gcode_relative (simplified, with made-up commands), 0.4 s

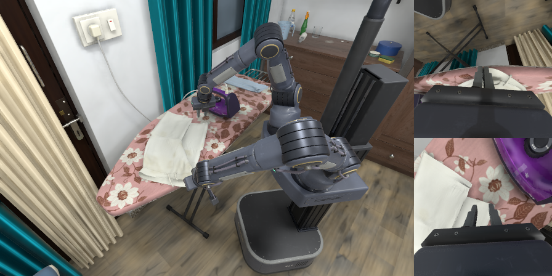R 446 -300 929, 6 -31 -95, -99 -15 -1, 26. L 522 91 873, 15 -48 -87, 95 31 0, 2. Camera 552 637 1615, -10 -73 -67, -99 14 0

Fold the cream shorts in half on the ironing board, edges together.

T1 G91 G1 X-10.1 Y9.9 Z2.6 A0.3 B0.2 C-9.7 S26.0
T2 G91 G1 X0.0 Y0.0 Z0.0 A0.0 B0.0 C0.0 S5.1
